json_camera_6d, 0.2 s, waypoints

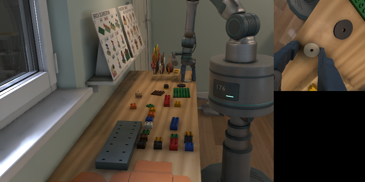R 305 -72 1954, -7 95 29, -97 -1 -23, 59. Base. Camera 569, -4 -95 -31
{"arm": {"position": [0.305, -0.072, 1.954], "rotation": [0.219, 0.299, -0.929, -0.973, -0.006, -0.231], "gripper": 0.059}, "base": [0.000, 0.000, 0.000]}

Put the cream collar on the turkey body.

{"arm": {"position": [0.304, -0.073, 1.954], "rotation": [0.212, 0.297, -0.931, -0.975, -0.007, -0.224], "gripper": 0.041}, "base": [0.000, 0.000, 0.000]}
